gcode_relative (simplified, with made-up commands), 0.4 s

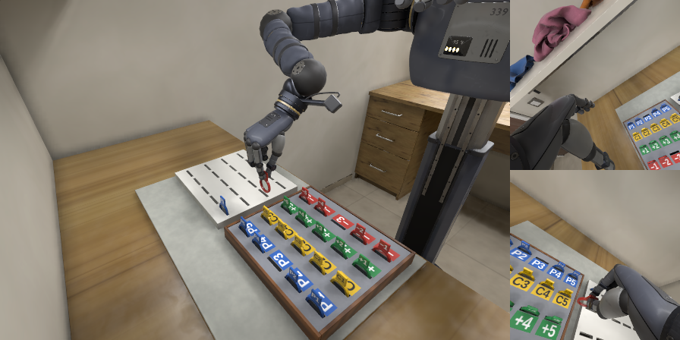R 592 -173 1002, 6 -1 -100, 98 -18 6, 0, tips 15 39 125, 16 53 126, 7 45 64, -10 42 58, -22 40 53. L 581 81 1329, 0 0 -100, -100 0 0, 96, tips 15 12 123, 21 -106 124, 4 -106 125, -13 -107 122, -28 -104 102. Base. Camera 917 211 1325, -52 -67 -53, -78 63 -3

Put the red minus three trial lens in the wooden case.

T1 G91 G1 X-48.9 Y83.1 Z-0.4
